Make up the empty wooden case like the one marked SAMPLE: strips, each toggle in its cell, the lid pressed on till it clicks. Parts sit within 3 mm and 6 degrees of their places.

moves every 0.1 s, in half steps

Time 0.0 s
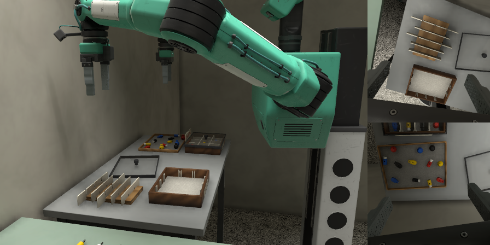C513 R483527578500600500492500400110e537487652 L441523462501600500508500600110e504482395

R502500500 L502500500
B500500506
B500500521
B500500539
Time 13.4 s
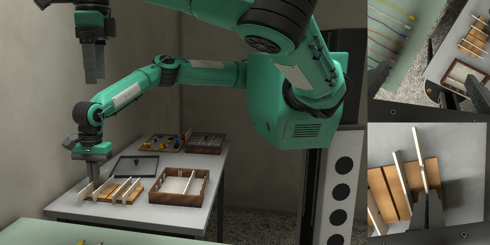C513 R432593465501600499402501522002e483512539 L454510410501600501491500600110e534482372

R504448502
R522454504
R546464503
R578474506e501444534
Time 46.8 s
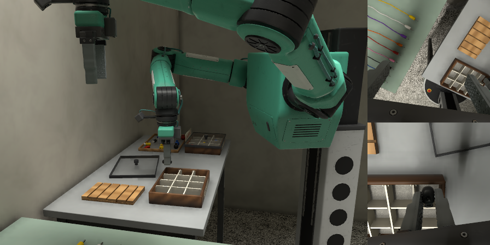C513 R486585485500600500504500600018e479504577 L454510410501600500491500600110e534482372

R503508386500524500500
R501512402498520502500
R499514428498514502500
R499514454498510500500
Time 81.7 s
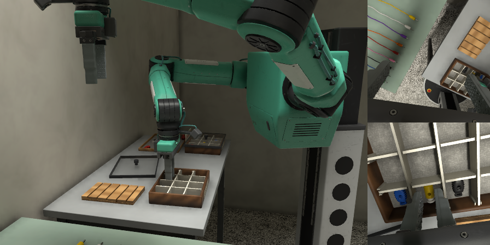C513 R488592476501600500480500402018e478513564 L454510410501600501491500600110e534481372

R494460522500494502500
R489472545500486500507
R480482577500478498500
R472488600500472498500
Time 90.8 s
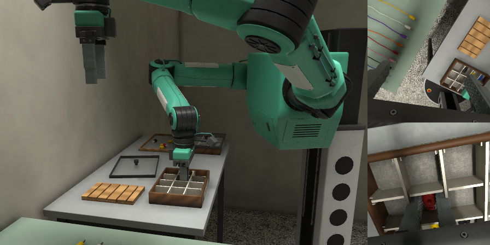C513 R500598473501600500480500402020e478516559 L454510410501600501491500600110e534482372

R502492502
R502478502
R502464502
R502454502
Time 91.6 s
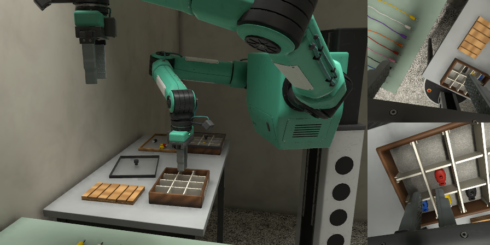C513 R498586482500600500465500406020e478509568 L454510410501600501491499600110e534482372

R476488605500556500500e508478605
R473492618500562500500
R471494624500566500500
R471496626500568500500
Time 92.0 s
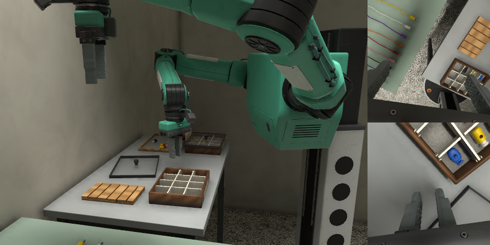C513 R492585507500600499427500432020e481505593 L454510410501600501491500600110e534482372

R470498626502568500500
R471502624502568498500e549496620
R471502624500566500500e559498619
R471504624500566500500e566504611
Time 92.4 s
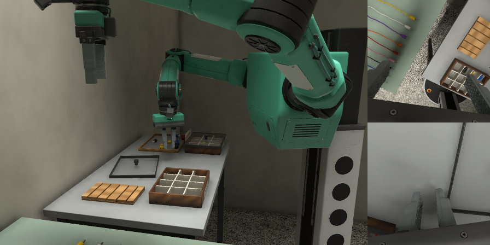C513 R485585533500600499403500475020e492505619 L454510410501600501491500600110e534482372

R471506624502566500500e570512606
R469508624502566500500e575512596
R473512616502562500500
R476514601502554500500
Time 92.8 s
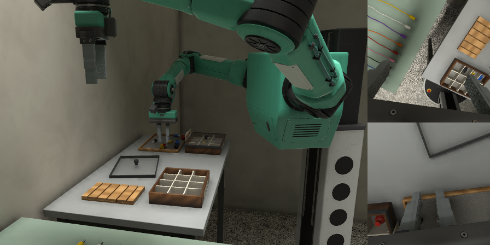C513 R479587558501600499403501522020e508508641 L454510410501600500491500600110e534482372

R482518579502542500500
R488520553502528502500
R494516530502516502500
R497508514
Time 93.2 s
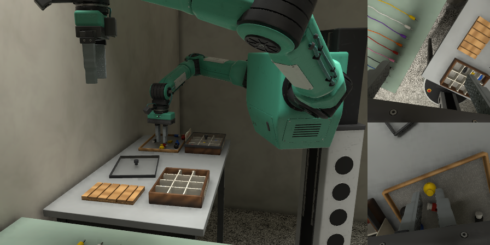C513 R476590568500600500408500540020e516511648 L454510410501600500491500600110e534482372

R500502502500502500500
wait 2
R502500500
hold
R502500498
hold
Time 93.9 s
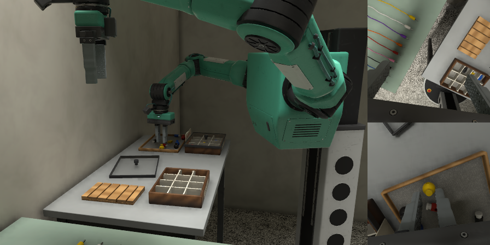C513 R476590568500600500409500541020e516511648 L454510410501600500491500600110e534482372

hold
hold
R502510502
R504518504
R504520502
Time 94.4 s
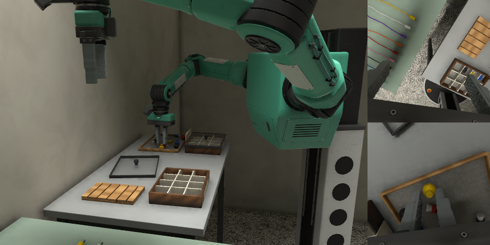C513 R476592568500600500409500540020e516512648 L454510410501600500491500600110e534482372

R502514500
R500508500
R502502500500500500480
R502500500
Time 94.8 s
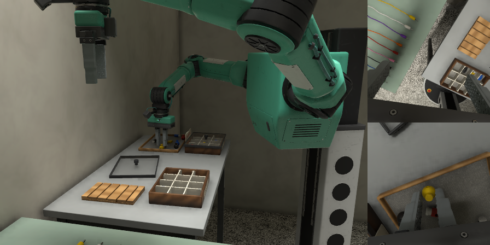C513 R476594568500600500409500540014e515513648 L454510410501600500491500600110e534482372

hold
hold
R502498500e498492498
R502488500
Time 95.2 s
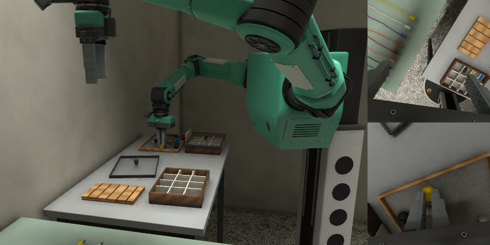C513 R476594568500600500409500540009e515512648 L454510410501600500491500600110e534482372

R502476500
R502466500
R502462498
R505464482
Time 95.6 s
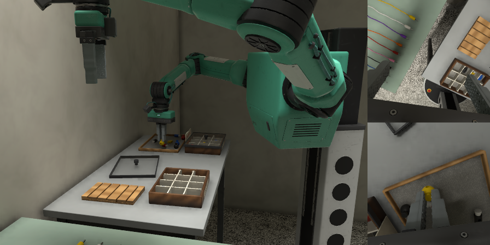C513 R476588568500600500409500540009e517510649 L454510410501600500491500600110e534482372

R509468461500498500500
R513476431500496500500e455476459
R519482409500496500500
R522484391500494500500
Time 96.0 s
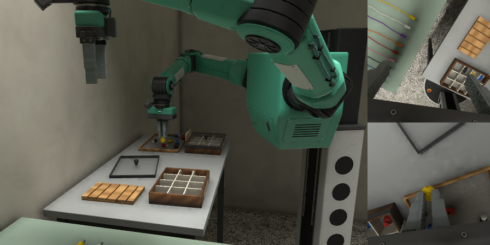C513 R478582555500600500408500539009e508506640 L454510410501600500491500600110e534482372

R525488382500494500500
R525490378498494500500e426482396
R525492378498496500500e432482391
R525496378498494500500e438488385
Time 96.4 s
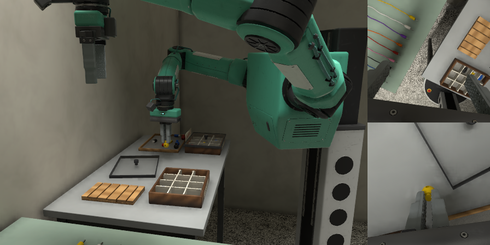C513 R483580530500600500406500535009e492502619 L454510410501600500491500600110e534482372

R525498378500494500500e445494380
R525498378500494500500e453498378
R525500378498494502500e463500377
R525502378498494502500
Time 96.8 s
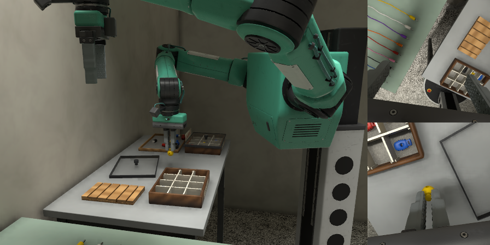C513 R489580503500600501405500531009e482501593 L454510410501600500491500600110e534482372

R525504380498494500500
R525504380498494500500
R525506384
R522508395498496500500
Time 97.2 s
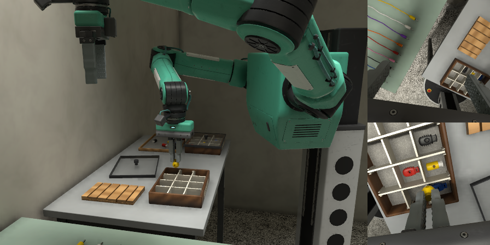C513 R494581478501600500404501527009e479503567 L454510410501600500491500600110e534482372

R519512411498496500500
R513516437498496502500
R509516459e505508458
R505510482e504502478
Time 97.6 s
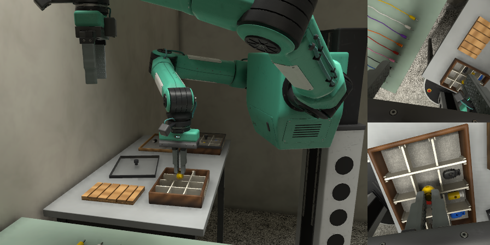C513 R497584463501600500403501524009e480506552 L454510410501600501491500600110e534482372

R502504496500500500500
hold
hold
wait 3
R500498504
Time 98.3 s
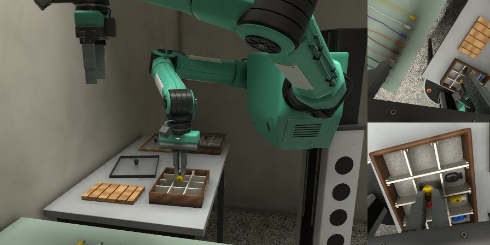C513 R497584462501600500403501524009e480506551 L454510410501600501491500600110e534482372

hold
hold
hold
R502510502
R504520502
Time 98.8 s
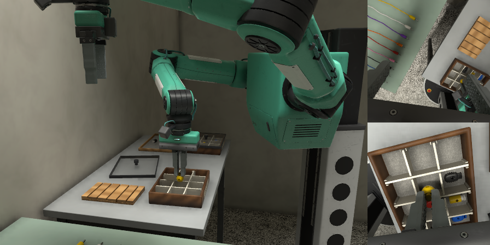C513 R497586462501600500403501524009e480507551 L454510410501600501491500600110e534482372

R504528500
R502532500
R502532502
R502528502
